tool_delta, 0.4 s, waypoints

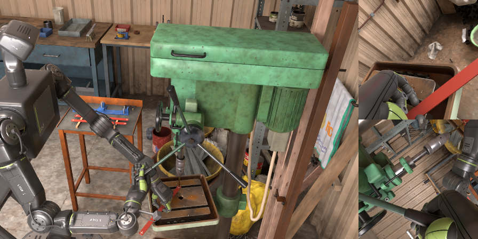R -102 832 968, -7 -77 63, 33 58 74, 0, tips 13 57 118, 20 57 125, 5 38 119, -11 45 120, -27 50 109. L -31 1168 1058, -2 100 -1, -83 -1 55, 7, tips 17 -31 107, 18 -62 108, 7 -45 63, -10 -43 56, -22 -42 51. Base. Camera 1864, 2 54 84, 100 -4 0

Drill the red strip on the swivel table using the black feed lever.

R502499492499500500500t507519488i500481492m500500501r500498500l499500500 L500500502500500500493t499494497i501507497m500500500r500500500l500500500 B500500500
